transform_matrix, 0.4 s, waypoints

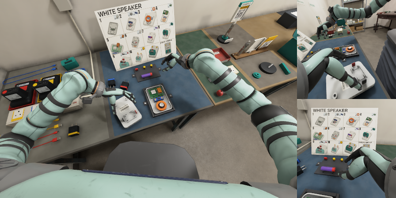R 561 -39 101, -10 69 -72, 99 15 0, 19, tips 13 17 104, 13 62 106, 5 36 62. L 328 130 81, -45 -36 -82, -62 79 0, 81, tips 13 11 103, 18 -89 104, 3 -89 105. Base. Head 4 54. Camera 134 6 539, 47 4 -88, 7 -100 -1
right matrix: -0.110 0.989 -0.101 0.561 0.709 0.149 0.689 -0.039 0.696 0.004 -0.718 0.101; gripper: 0.019; thumb: 0.013 0.017 0.104; index: 0.013 0.062 0.106; middle: 0.005 0.036 0.062
left matrix: -0.645 -0.619 -0.448 0.328 -0.508 0.785 -0.355 0.130 0.572 -0.002 -0.821 0.081; gripper: 0.081; thumb: 0.013 0.011 0.103; index: 0.018 -0.089 0.104; middle: 0.003 -0.089 0.105
base: 0.000 0.000 0.000
head: 0.071 0.947

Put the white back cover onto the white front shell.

right matrix: -0.109 0.989 -0.101 0.561 0.709 0.149 0.689 -0.039 0.696 0.004 -0.718 0.101; gripper: 0.020; thumb: 0.013 0.018 0.104; index: 0.012 0.062 0.105
left matrix: -0.645 -0.619 -0.448 0.305 -0.508 0.785 -0.355 0.112 0.572 -0.002 -0.821 0.040; thumb: 0.013 0.010 0.103
